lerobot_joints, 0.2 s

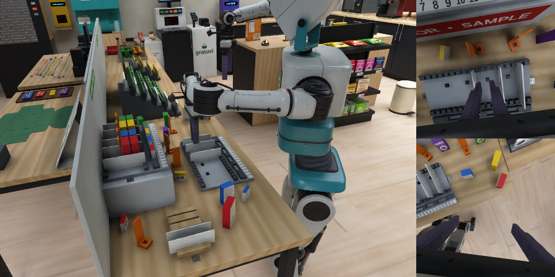R joints -17 133 23 106 -50 80 -152, 400 -334 291, 0 0 -100, 0 -100 0, 128. L joints 95 17 -99 87 95 -83 99, 478 41 109, 0 0 -100, 50 -86 0, 20. Torso joints 398. Base. Camera 176 1070 706, 20 -85 -49, -98 -22 -3
{"right_j1.pos": -16.6, "right_j2.pos": 133.4, "right_j3.pos": 23.5, "right_j4.pos": 105.9, "right_j5.pos": -49.6, "right_j6.pos": 80.4, "right_j7.pos": -152.1, "right_grip.pos": 100, "left_j1.pos": 94.6, "left_j2.pos": 17.0, "left_j3.pos": -98.6, "left_j4.pos": 86.7, "left_j5.pos": 94.6, "left_j6.pos": -82.8, "left_j7.pos": 99.3, "left_grip.pos": 15, "t1.pos": 397.5, "forward.pos": 0.0, "left.pos": 0.0, "turn_left.pos": 0.0}

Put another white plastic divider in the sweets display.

{"right_j1.pos": -16.4, "right_j2.pos": 133.6, "right_j3.pos": 23.5, "right_j4.pos": 105.8, "right_j5.pos": -49.5, "right_j6.pos": 80.6, "right_j7.pos": -152.1, "right_grip.pos": 100, "left_j1.pos": 95.9, "left_j2.pos": 28.0, "left_j3.pos": -100.0, "left_j4.pos": 96.1, "left_j5.pos": 94.6, "left_j6.pos": -82.5, "left_j7.pos": 97.5, "left_grip.pos": 15, "t1.pos": 395.9, "forward.pos": -0.2, "left.pos": -0.1, "turn_left.pos": 0.0}
